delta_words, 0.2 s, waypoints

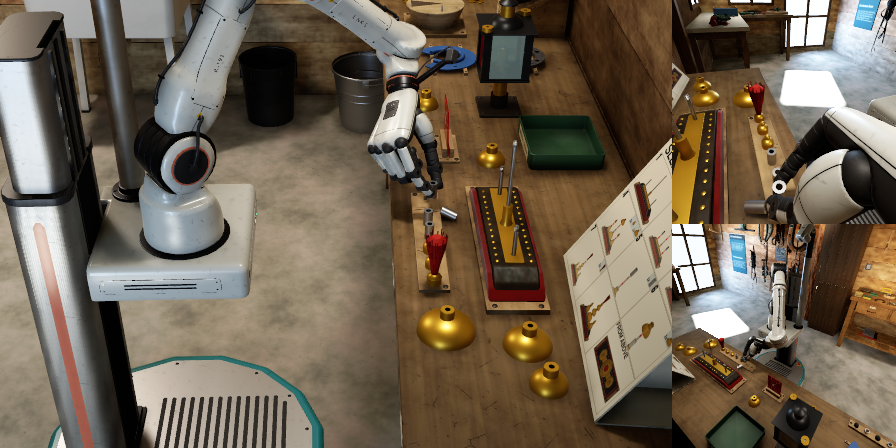R 177 970 1546, 45 84 -30, -57 1 -82, 2, tips 22 48 176, 23 81 178, 9 62 96, -14 58 85, -30 57 77. Base. Camera 1040, -1 57 82, 100 1 0

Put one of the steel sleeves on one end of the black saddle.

R right 20 up 30 ccw 9 close 2t501513496i502488496m500500497r500501497l500501498 B500500500
